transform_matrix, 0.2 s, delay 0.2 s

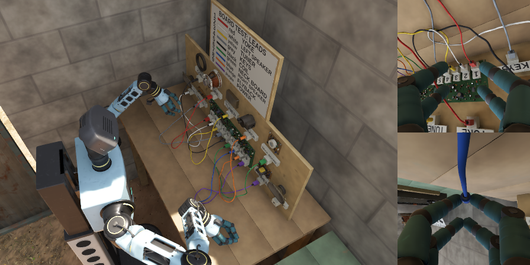R 465 -285 66, 64 -52 -56, 63 78 0, 8, tips 18 -9 132, 19 15 132, -19 6 130, -19 -7 131. L 425 398 174, 59 -19 -78, 31 95 0, 39, tips 19 28 131, 19 -28 131, -19 -28 131, -19 28 131. Base. Camera 169 -757 1318, 21 63 -75, 95 -31 0
right matrix: -0.437 0.628 0.645 0.465 0.348 0.779 -0.522 -0.285 -0.829 -0.003 -0.559 0.066; gripper: 0.008; thumb: 0.018 -0.009 0.132; index: 0.019 0.015 0.132; middle: -0.019 0.006 0.130; ring: -0.019 -0.007 0.131
left matrix: -0.744 0.311 0.592 0.425 0.242 0.951 -0.194 0.398 -0.623 -0.001 -0.782 0.174; gripper: 0.039; thumb: 0.019 0.028 0.131; index: 0.019 -0.028 0.131; middle: -0.019 -0.028 0.131; ring: -0.019 0.028 0.131
base: 0.000 0.000 0.000

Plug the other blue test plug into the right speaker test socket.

right matrix: -0.533 0.321 0.783 0.514 0.180 0.947 -0.265 -0.261 -0.826 0.000 -0.563 0.083; gripper: 0.000; thumb: 0.018 -0.003 0.130; index: 0.019 0.006 0.129; middle: -0.019 0.000 0.128; ring: -0.019 -0.002 0.129
left matrix: -0.744 0.311 0.592 0.425 0.242 0.951 -0.195 0.398 -0.623 -0.002 -0.782 0.174
